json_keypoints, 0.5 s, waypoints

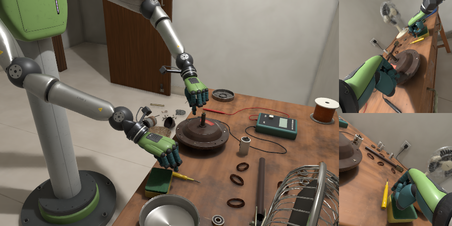R 782 -108 763, 42 4 -91, 90 9 42, 0, tips 21 44 81, 17 48 124, 6 43 74, -10 40 66, -23 39 60. L 691 181 796, 28 -21 -94, -72 60 -35, 0, tips 21 -44 80, 18 -48 124, 6 -44 75, -10 -40 66, -22 -38 60. Camera 1103 -648 1318, -47 73 -50, 84 54 1
{"right": {"points": [731.7, -113.0, 871.8, 772.6, -109.0, 758.6, 790.7, -107.2, 767.0], "thumb": [20.7, 44.0, 80.7], "index": [17.2, 47.7, 124.5], "middle": [6.0, 43.4, 74.1], "ring": [-9.9, 39.8, 65.7], "little": [-22.7, 38.5, 59.8]}, "left": {"points": [657.9, 206.7, 908.2, 684.0, 187.3, 792.2, 698.4, 175.4, 799.2], "thumb": [21.3, -44.0, 80.2], "index": [17.7, -47.6, 124.4], "middle": [6.2, -43.9, 74.8], "ring": [-10.2, -40.2, 66.0], "little": [-22.3, -38.5, 59.6]}}

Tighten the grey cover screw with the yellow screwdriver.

{"right": {"points": [732.3, -112.6, 868.0, 773.6, -109.1, 754.9, 791.7, -107.4, 763.3], "thumb": [21.2, 44.3, 80.4], "index": [17.0, 47.6, 124.3], "middle": [5.9, 43.4, 74.8], "ring": [-10.0, 39.7, 66.2], "little": [-22.5, 38.5, 60.1]}, "left": {"points": [658.2, 207.3, 902.6, 684.4, 187.6, 786.7, 698.7, 175.5, 793.8], "thumb": [21.6, -44.6, 80.9], "index": [17.6, -47.4, 124.9], "ring": [-10.2, -40.2, 65.9], "little": [-22.3, -38.5, 59.5]}}
